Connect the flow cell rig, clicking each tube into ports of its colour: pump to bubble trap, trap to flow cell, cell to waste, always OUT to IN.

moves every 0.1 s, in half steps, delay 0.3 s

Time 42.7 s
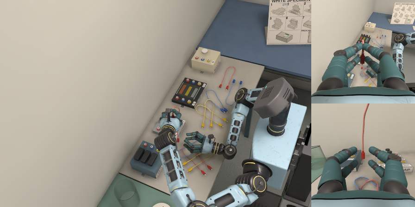C550 R492871490406486531529513595025t519479631i519521631m481521631r481479631e574855539 L480800479511542590599500488000t518505632i519493633m481487631r481510632e498788358

R476496508
R472496511
R477496509
R484496506
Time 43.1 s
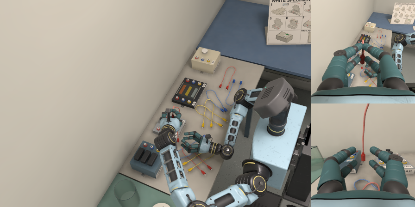C550 R489871490406487533531513594030t519477631i519523631m481523631r481477631e572855538 L480800479511542590599500488000t518505632i519493633m481487631r481510632e498788358

hold
hold
hold
R502498501
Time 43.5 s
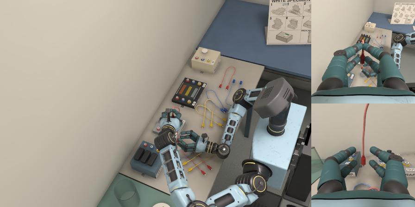C550 R484871492407488533532513594030t519477631i519523631m481523631r481477631e571854537 L480800479511542590599500488000t518505632i519493633m481487631r481510632e498788358

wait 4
R503500502
hold
hold
hold
R502498501501502498500
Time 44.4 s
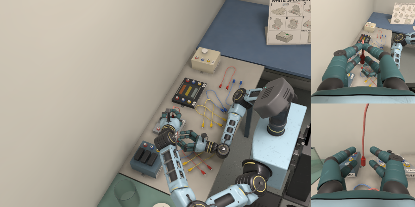C550 R484870492407488533532513594030t519477631i519523631m481523631r481477631e571854537 L480800479511542590599500488000t518505632i519493633m481487631r481510632e498788358

Rt500508498i500487496m500487496r500513496
Rt500502500i500498500m500498500r500502500
R500498500499500497500t500511497i500482494m500482494r500518494
R496496502t500498502i500504502m500504502r500496502
R491496504t500497501
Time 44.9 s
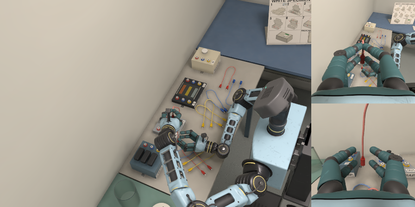C550 R484871492407488534533512594026t519479630i519520630m481520630r481480630e571854537 L480800479511542590599500488000t518505632i519493633m481487631r481510632e498788358

R490498505
R492498505
hold
hold
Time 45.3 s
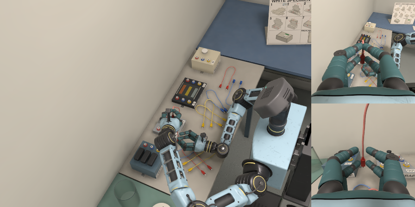C550 R483870493407490534533512594019t519481631i519516630m481516630r481484630e571854537 L480800479511542590599500488000t518505632i519493633m481487631r481510632e498788358

hold
Rt500504501i500495500m500495500r500505500
hold
Rt500505500i500494500m500495500r500506500
Rt500506500i500495500m500495500r500506500
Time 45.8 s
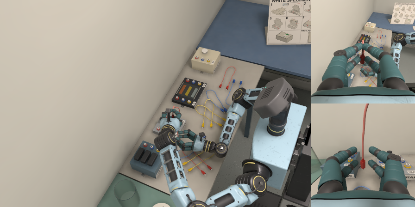C550 R482870493407490534533512594025t519479631i519520631m481520631r481480631e570854538 L480800479511542590599500488000t518505632i519493633m481487631r481510632e498788358

Rt500506500i500495500m500495500r500505500
Rt500506500i500495500m500495500r500506500
Rt500506500i500495500m500499500r500501500
Rt500506500i500495500
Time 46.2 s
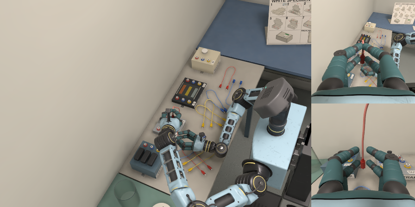C550 R482870493407490534533512594013t519485631i519514631m481515631r481486631e570854538 L480800479511542590599500488000t518505632i519493633m481487631r481510632e498788358

Rt500506500i500494500
Rt500507499i500494499
Rt500507499i500492499
Rt500510495i500486494m500488495r500512495
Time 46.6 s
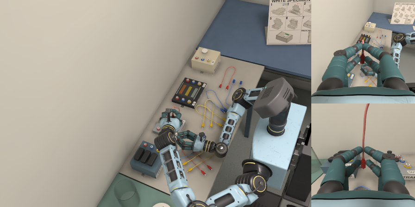C550 R482870493407490534533512594001t519492632i519509632m481514632r481487632e570854538 L480800479511542590599500488000t518505632i519493633m481487631r481510632e498788358

Rt500522487i500468480m500469483r500531483
Rt500533476i500455462m500457467r500543467
Rt500535473i500453457m500454462r500545462
Rm500455462
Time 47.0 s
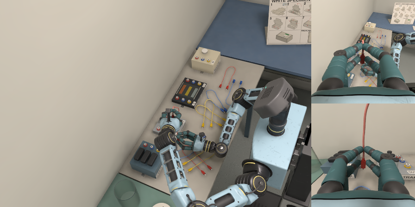C550 R482870493407490534533512594000t519493633i519509633m481514632r481487632e570854538 L480800479511542590599500488000t518505632i519493633m481487631r481510632e498788358

hold
Ri500455458
hold
hold
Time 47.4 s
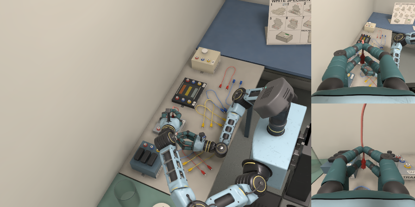C550 R482870493407490534533512594000t519494632i519507632m481511631r481490631e570854538 L480800479511542590599500488000t518505632i519493633m481487631r481510632e498788358

R497500505t500531479i500459467m500460470r500539470 L488514504511494498500
R492500512t500527483i500464474m500464477r500534477 L471532508522484495500
R483502523t500524486i500467478m500468481r500531481 L454548509534472491500
R476504530501498498500t500522487i500470481m500471483r500528483 L446558511539462487500
R474504533501494498500t500521488i500472483m500473485r500526485 L446560511540454485500t500491496i500515493m500512495r500487494
R474502533502492497500t500520489i500473484m500474486r500525486 L449558510539450484500t500490495i500517491m500514494r500485493
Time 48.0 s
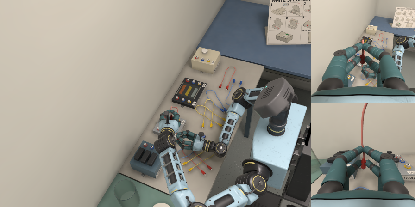C550 R481870494407490534533512594000t519494632i519507632m481512631r481490631e570853538 L476803480507535593600498493000t518505632i519493633m481487631r481510632e498790357

R476502534502492497500i500474485m500475487r500524487 L453556510536450485500t500489494i500519490m500516493r500483492e487528513
R476502537503492495500t500519490i500475486m500476488r500523488 L452556512533450485500t501487494i500521489m500518492r500481491e479524525
R475502539503490495500t500518490i500476486m500477488r500522488 L451560514528448489500t501486493i500523488m500520491r500479490e470524543
R474502540503488495500t500518491i500476487m500477489r500522489 L447562516524446492500i500524487m500520490r500479489
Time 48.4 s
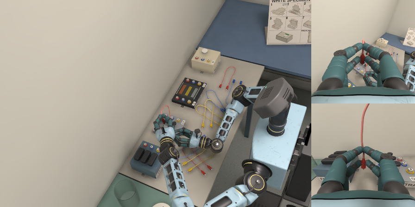C550 R476871499405491531530511595000t519494632i519507632m481512631r481490631e570851540 L466812482485513598598489517000t518505632i519493633m481487631r481510632e497798355

R474500545504486493500 L445570519515442495500
R474500552505484492500i500477487r500521489 L442580524505438496500
R472498558505482492500m500478489 L440588531488434497500
R472498563505480492500t500517491 L440598535473434497500
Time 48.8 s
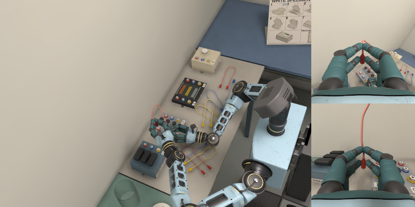C550 R471872506403493525525508597000t518494632i519507632m481512631r481490631e571848544 L456822484457499590588478542000t518505631i519493633m481487631r481510632e493802360

R472496565505482492500 L446604539461434499500
R477494566505482492500e513458532 L454608539456434498500
R479494563505484492500 L465608537462432500500
R481494559504488493500 L475604532472430503500
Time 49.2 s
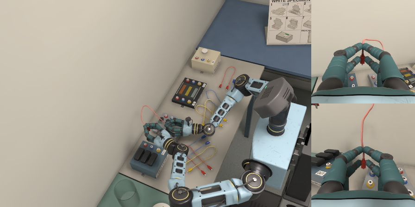C550 R466872515401497515515504599000t518493632i519507632m481512632r481490631e574842550 L445837489427505569567480572000t518505631i519493633m481487631r481510632e486804378

R483494549503492495500 L486590526481432511500
R487494539502494497500 L493574522487438520500
R490496527 L501554517493444526500
R493496519 L504540512494452527500
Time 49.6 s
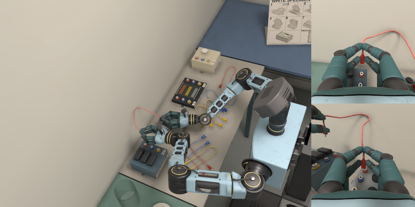C550 R462871524400500507507501600000t518493632i519507632m481512632r481490631e576836555 L438854493409515538538496592000t518505631i519493633m481487631r481510632e485810404

R495496511 L507528507496462521500
R497496508 L507518504498472515500
L506508502499482509500
Ri500477488r500521490
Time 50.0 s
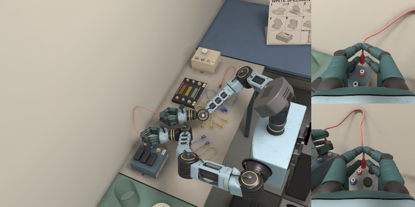C550 R460871530400502504504500600000t518493632i519507632m481512632r481490631e577834556 L436865496400504505505505600000t518505631i519493633m481487631r481510632e494824427

Lt500489495i500518491m500515494r500484493
Lt500493497i500513494m500510497r500489496
hold
Lm500510496r500489495
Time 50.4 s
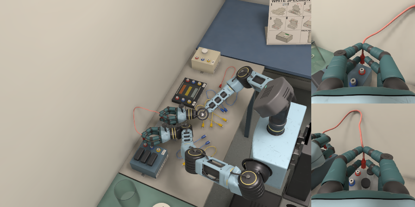C550 R460871532400502504504500600000t518493633i519507632m481512632r481490631e577834556 L437867496400498492492506599000t518505631i519493633m481487631r481510632e501830435

hold
hold
R500498496 L500498496
hold
R500498496
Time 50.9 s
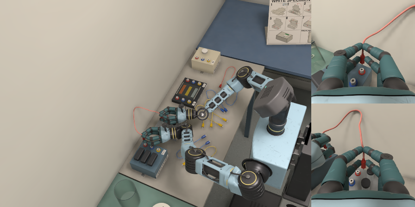C550 R460871532400502504504500600000t518493633i519507632m481512631r481490631e577834556 L437867496400497492491506599000t518505632i519493633m481486632r481510632e501830435

L500498496
hold
hold
hold
R502486497 L507498497500504496500
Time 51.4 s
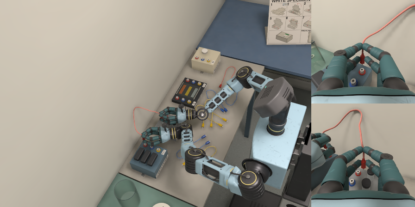C550 R460871531400502504504500600000t518493633i519507632m481512631r481490631e577834556 L437867496400497492491506599000t518505632i519493633m481486631r481510632e501830435

R502470497 L515496495501508491500
R502442497 L531492496499516483500
R500418496 L545488493498526473500
R502396497 L558484494497536467500t500491496i500515493m500512495r500487494e446440432
R504382498500498500500 L565482494495542466500t500490495i500517491m500514494r500485493
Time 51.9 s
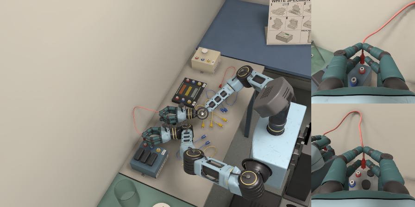C550 R460869531400502504504500600000t518493633i519507632m481512631r481490631e577833557 L437867496400500494494506600000t518505632i519493633m481486631r481510632e500829434

R512380500505486496500 L570484495495544471500t500489494i500519490m500516493r500483492
R521386501512474493500 L569488496494544480500t501488494i500521489m500518492r500481491
R528404504516460489500 L563490498496540488500t501487494i500522488m500520491r500480490
R535422505519452489500e554436523 L555492499498534496500t500486493i500523487m500521490r500479489
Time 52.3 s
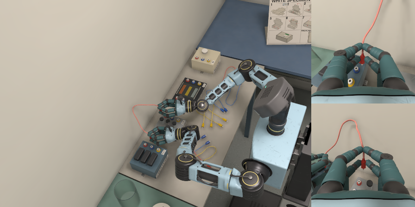C550 R460851531400502504504500600000t518493633i519507632m481512631r481490631e579825560 L447865496403518515516507598000t518504631i519493632m481487631r481510632e491820423

R541438507519448486500e558458518 L547494501500530500500
R547448508518450483500e557482515 L546496503502528504500t500487493
R559450512513452480500e556502509 L550496503506532509500t500489494i500521489m500518492r500482491
R573442509502456482500 L558496506513538513500t500492496i500515493m500512495r500487494
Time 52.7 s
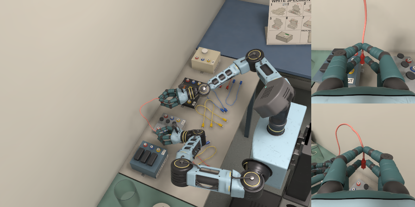C550 R464835531402508482481491598000t518493633i519507632m481512631r481490631e587813565 L458864497410525536539508592000t518504631i519493632m481487631r481510632e487813414

R589432498480468494500 L567494510519542519500t500493497i500514494m500511496r500488495
R596426483457484504500 L574494514525546521500t500492496i500516492m500513495r500486494
R596424464448494507500 L578496519528546520500t500490496i500518491m500515494r500484493
R589422450451496507500 L579498524528546516500t500489494i500520489m500517492r500482491
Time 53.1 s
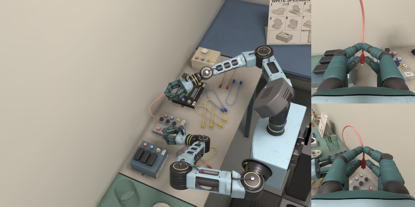C550 R475827533412519457455490589000t518493633i519507632m481512631r481490631e598811567 L467863498418519554555506583000t518504631i519493632m481487631r481510632e486812410

R576424440475480506500 L571498526521538511500t500488494i500522488m500519491r500480490
R562430440501462503500 L562498525513528506500t500487493i500523487m500521490r500479489
R547446449519458503500 L552496523504520500500
R534462462526466504500 L542496520499514497500t500490496i500518491m500515494r500484493
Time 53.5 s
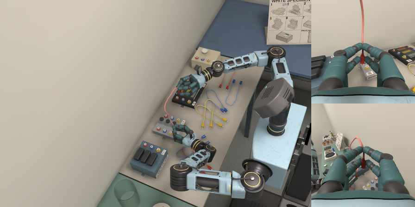C550 R490813527414504450451512586000t518493633i519507632m481512631r481490631e612814568 L480862503434501575575502566000t518504631i519493632m481487631r481510632e486815409

R522478476521480504500 L534496514496510495500t500494497i500513494m500510496r500489495e503488514
R510488488512490503500 L527496510496510495500
R504496493
hold
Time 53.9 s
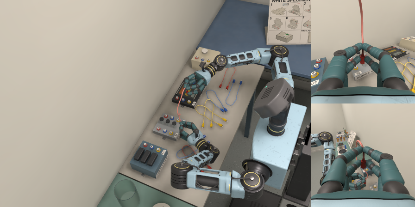C550 R498805519425508434434503575000t518493633i519507632m481512631r481490631e614812567 L488862507443498582582501557000t518504631i519493632m481487631r481510632e486816411

hold
L501498498
hold
hold
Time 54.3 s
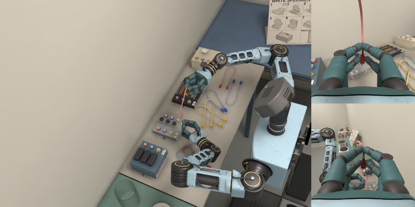C550 R499804518427509432432500573000t518493633i519507632m481512631r481490631e614811568 L491861508446500584584500554000t518504631i519493632m481487631r481510632e487814412

Lt500495498i500511495m500509497r500491496
Lt500504499i500501497m500502498r500499498
Lt500513500i500490498m500495499r500507499
Lt500515500i500486499m500493500r500510499
Li500485500m500493501r500510500
Li500492500m500496500r500506500
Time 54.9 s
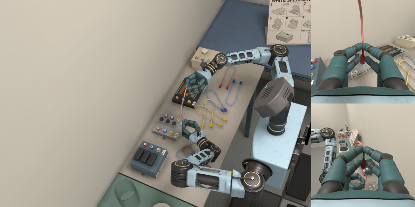C550 R499804518427509432432500573000t518493633i519507632m481512631r481490631e614811568 L491861508446500584584500554000t518505631i519493632m481487631r481511632e487814413

Lt500502500i500498500m500498500r500502500
hold
L505498489t500512500i500489500m500488500r500511500
L517498473
